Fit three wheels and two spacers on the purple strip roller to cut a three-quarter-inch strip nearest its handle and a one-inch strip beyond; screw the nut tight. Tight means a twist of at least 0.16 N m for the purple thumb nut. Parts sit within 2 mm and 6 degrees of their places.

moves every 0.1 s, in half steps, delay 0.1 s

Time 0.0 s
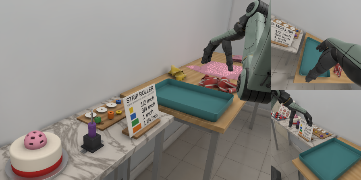C521 R593560503500600500442500581115t519487648i527625649m505626650r484626645e593553416

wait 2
Ri501500500m501500500r500488501
Ri502500500m502500500r500451492
Ri503500500m502500500r502430465
Rm502500500r503440438
Rr504472445
Rr501494469
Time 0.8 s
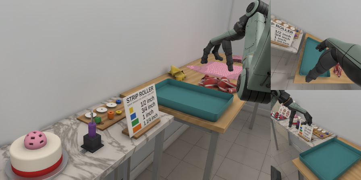C521 R593560503500600500442500581115t519487647i530625649m507626650r485554611e593553416

hold
hold
B505500500
B516500500
B528500500
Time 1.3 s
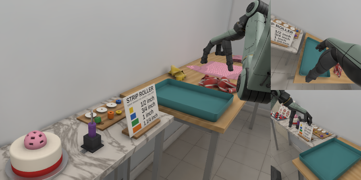C521 R593560503500600500442500581115t519487647i530625649m508626650r486548580e593553416

B534500500
B530500500
B518500500
hold
hold
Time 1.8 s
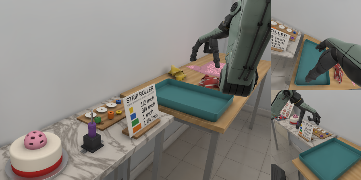C521 R583561517500600499441501581115t519487647i530625649m508626650r486548580e584553428

hold
hold
hold
hold
hold
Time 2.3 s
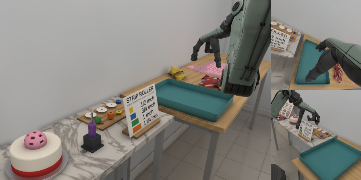C521 R584560516500600500442500581115t519487647i530625649m508626650r486548580e584553428

R497498496i500499500
R478500502t500504501i500494501m500496500
R452502508500498500500t500507501i500491501m500493500
R424500513500496500500t500510501i500489500m500490500
R402500512500494500500t500510500i500489500m500489500
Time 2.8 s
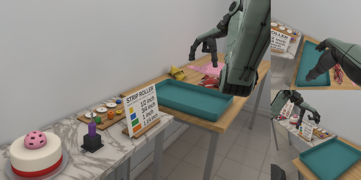C521 R579560516500600500441500581111t520491648i530619650m508622650r486548580e582554428

R393500512500494500500t500510500i500490500m500489500
R394500514500496500500t500510500i501490500m500489500
R393500516502496501500t500511500i500490500m500489500
R393502516502494501500t500505500i500496500m500495500
R394512514500494500500t500504500i500497500m500495500
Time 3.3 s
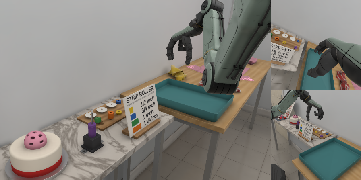C521 R550560520500600500437500578077t520507649i531602650m508605650r486548580e569554430

R396524514500494500500t500504500m500496500
R401538514502494501500
R408552513t500506500i500497500m500497500r500500499
R416566511502496501500t500501500i500499500m501500500
R423574510502494501500
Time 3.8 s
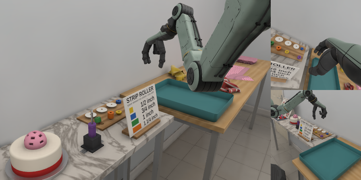C521 R522569523501600499434501575066t520513649i531599650m508599650r486548580e557553431

R426578509503494504500i500501500m500501500
R426578509503494502500r500500501
R426578509502496501500
R428578510502496501500
R427580512502494501500
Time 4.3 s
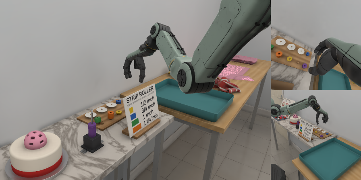C521 R501590526501600499430501571066t520513649i531598650m508599650r486548580e549553429

R427578512503494502500
R431574510503496502500
R433570509502496501500
R446556507
R462542506
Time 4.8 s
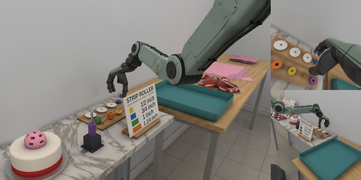C521 R481611529501600499426501567066t520513649i531598650m508599650r486548580e540547434

R482524504
hold
R502500501
hold
hold
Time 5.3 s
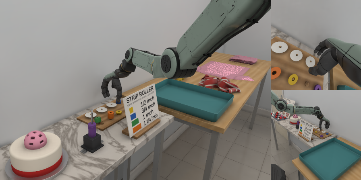C521 R476616530500600500426500567066t520513649i531598650m508599650r486548580e537544436

R499514502
R496528503
R496536503
R496536503t500502500i500498500m500498500
R500534500t500501500i500499500m500499500
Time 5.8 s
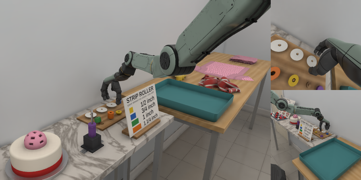C521 R475621530500600500426500567066t520513649i531598650m508599650r486548580e536541438

R500526500t500505500i500498500m500498500r500500499
R500514500t500501500
Rt500501500
Rt500504500i500497500m500497500r500500499
Rt500508499i500495499m500495499r500500497
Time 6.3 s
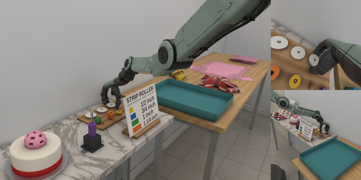C521 R475627530500600500426500567061t520516649i531596650m508597650r486548579e534538441

Rt500511499i500494499m500495499r500500496
Rt500511499m500495499
Rt500510499i500496500m500496500r500500497
Rt500509499i500496500m500496500r500500497
Rt500509499m500496500r500500497
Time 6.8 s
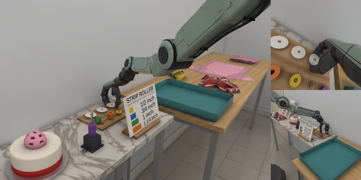C521 R475627530500600500426501567050t520522648i531591649m508591649r486548575e534538441

Ri499496500r500501497
R501500498t501510499i499496500m500496499r500501497
R501482498i499495500r500501497
R499464497m500495499r500501497
R498456483
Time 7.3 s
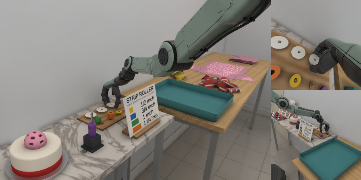C521 R475625530500600500426500567047t520523648i530590650m508590649r486549570e535540440

R495460468500502500500
R495464460500504500500i500495499r500502499
R496462454500504500500
R494462442500504500500
R491464429498504499500
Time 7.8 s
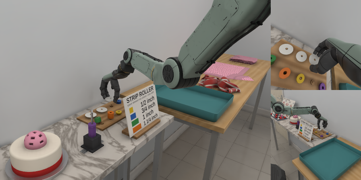C521 R474614522500600501428499569047t520523648i531589650m508589649r486552567e538551427

R490460419498506499500
R488454411498506499500
R487454408498506499500
R489454409497506501500
R489454409497506501500
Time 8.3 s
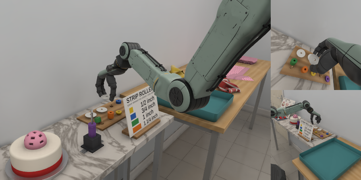C521 R471602499500600501431499573047t520523648i531589650m508589649r486552567e542562409

R487454408498504499500
R486458405497504498500
R485464403497506498500
R486474401498506499500
R487480399498506499500
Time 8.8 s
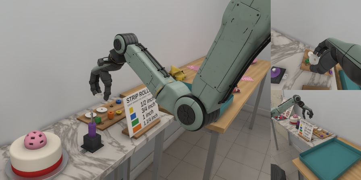C521 R468590474499600501436499577047t520523648i531589650m508589649r486552567e545567395

R487488399498506499500
R487494404498504499500
R488498423498504499500
R493500446
R496502470
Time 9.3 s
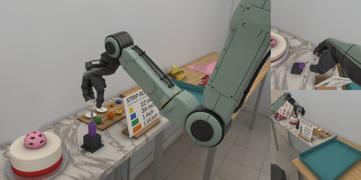C521 R465587448500600502440498580047t520523648i531589650m508589649r486552567e550570383

hold
hold
hold
hold
R498512499
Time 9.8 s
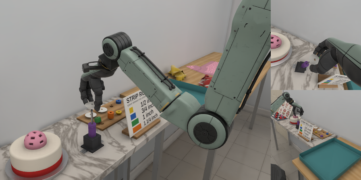C521 R465587444500600501440499580047t520523648i531589650m508589649r486552567e551570382

R495524497
R497526498
R498524499
R500530500
R501538498
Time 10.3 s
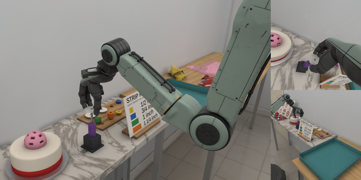C521 R464592444500600501440500580047t520523648i531589650m508589649r486552567e552570381

R501546498
R500548500t500507499i499496499m500497499
R502540501t500502500i500499500m500499500
R502530501t500499500i500501500m500501500
R500516500
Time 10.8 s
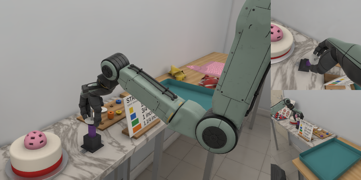C521 R464604444500600500440500580048t520523649i531589650m508589649r486552567e556571379

Rt500499500i500501500m500501500
Ri500501500m500501500
Rt500498500i500503500m500503500
Rt500498500
Rm500501500
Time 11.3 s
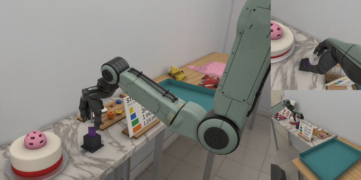C521 R464606444500600501440499580053t519520649i531592650m508592649r486552567e556571378

Rr500499503
Rt500499500m500501500r500499506
Rm500501500r500499506
Rr500499507
Rr500499505
Rr500498505
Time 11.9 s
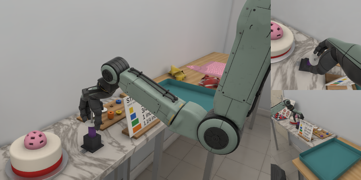C521 R464606444500600501440499580056t519519649i531593650m508594649r486550574e556571378

R500496500t500498500i500502500m500502500
R500476500t500497500i500504500m500503500r500499502
R501452503
R502430517500502500500
R507424536498504499500
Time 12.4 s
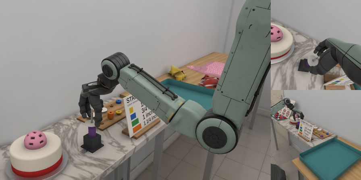C521 R464601444500600501440499580061t519516649i531596650m508596649r487548579e555571379

R514456565498504499500
R518498592500506500500t500503500i500498500m500499500
R521522603500506500500t500506500i500495500m500495500
R522528604500506500500m500492500
R522530601500506500500t500505500i500495500m500496500
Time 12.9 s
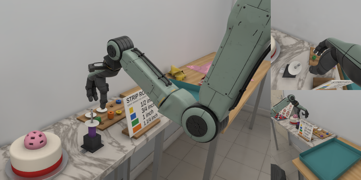C521 R468593463500600500444500583058t519518649i531595650m508595649r487549579e548569388

R521530598502506501500t500504500i500495500m500496500
R522530601503506499500i500495500m500497500
R522530601503506499500t500501500i499500500m500499500
R521530603502506501500t500505499i499498500m500498500r500500498
R522530601502506501500t500502500i500499500r500500501
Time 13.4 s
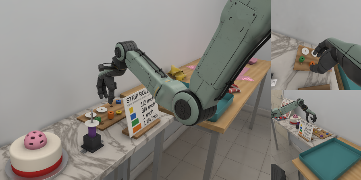C521 R474601491500600499448501585045t519524649i531588650m508588649r487549579e544565402

R522530601504508500500t500502500r500499500
R520530600504508500500t500499500r500500501
R520530600502506501500t500499500
R520528596502506501500
R517526585
